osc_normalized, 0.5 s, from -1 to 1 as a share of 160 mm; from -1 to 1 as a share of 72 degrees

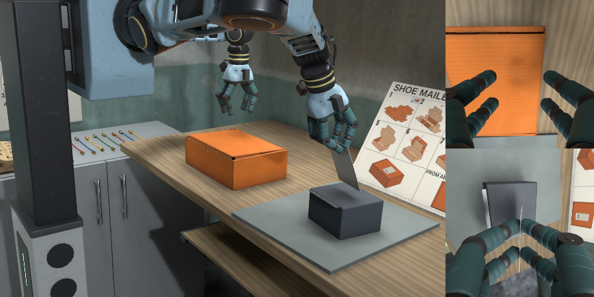R 408 -368 1072, 37 -5 -93, 92 -14 38, 0, tips 19 -5 131, 19 8 131, -19 7 129, -19 -7 130. L 493 114 1040, 0 0 -100, 100 -3 0, 51, tips 19 34 131, 19 -34 131, -19 -34 131, -19 34 131. Base. Camera -338 -1060 1376, 53 79 -31, 83 -55 1

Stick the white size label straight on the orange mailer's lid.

[0.032, 0.149, 0.164, 0.010, 0.006, 0.007, 1.00, 0.000, 0.000, 0.000, 0.000, 0.000, 0.000, 0.000, 0.000, 0.000, 0.000, 0.000, 0.000, 0.000, 0.000, 0.000, 0.000, 0.000, 0.000, 0.53, 0.000, -0.083, 0.000, 0.000, 0.080, 0.002, 0.000, 0.077, 0.001, 0.000, -0.077, 0.000, 0.000, 0.000, 0.000]
